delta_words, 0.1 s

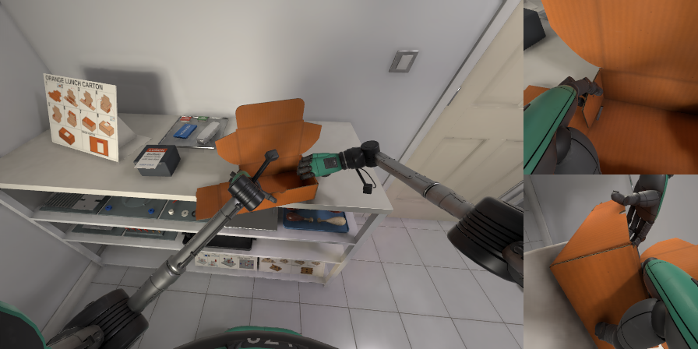R 154 488 488, -43 78 45, -89 -28 -36, 11, tips 15 30 125, 21 56 124, 4 57 124, -13 56 122, -27 61 109. L -15 468 414, 42 83 36, 70 -5 -71, 96, tips 14 36 107, 21 -123 113, 4 -128 112, -12 -124 110, -29 -120 90. Base. Head 3 43. Camera 1426, 0 70 71, 100 0 0

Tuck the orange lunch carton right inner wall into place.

R down 2 near 3 tipnear 2 ccw 4 tipleft 5 close 11t501521493i500497499m500500500r500497499l500500500 L right 1 down 6 tipnear 1 tipright 2t500500501i487484485m507536508r500500501l500500500 B500500500
